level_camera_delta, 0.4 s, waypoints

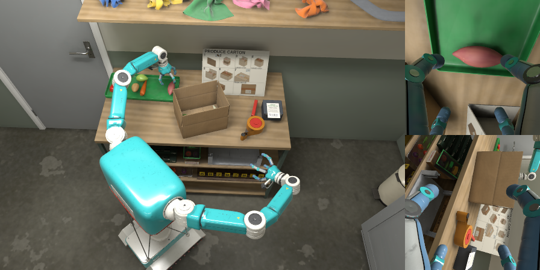R 297 1476 754, -63 37 68, 33 -67 67, 110, tips 0 -62 123, 62 0 123, 0 62 123, -62 0 124. L -216 1507 1396, 16 99 -1, -70 13 70, 94, tips 0 54 123, 54 0 124, 0 -54 123, -54 0 123. Base. Camera 1642, 0 84 54, 100 0 0

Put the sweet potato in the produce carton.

R500500500500500500501t500500500i500500500m500500500r500500500 L477525517502502502499t500499500i500500500m500500500r500500500 B500500500
